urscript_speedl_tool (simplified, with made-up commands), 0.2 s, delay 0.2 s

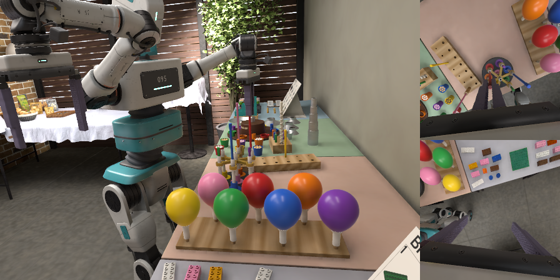R -352 140 611, 0 100 0, -56 0 -83, 128. L 138 237 1127, -1 100 0, -48 -1 -88, 10. Base. Camera 550, -2 29 96, 100 8 0

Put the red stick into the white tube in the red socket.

right: speedl(in_tool([0.000, 0.000, 0.000, 0.00, 0.00, 0.00]), a=5)
right: rq_move(0)
left: speedl(in_tool([0.003, -0.003, 0.035, 0.00, 0.00, 0.00]), a=5)
left: rq_move(254)
set_base([0.000, 0.000, 0.00])
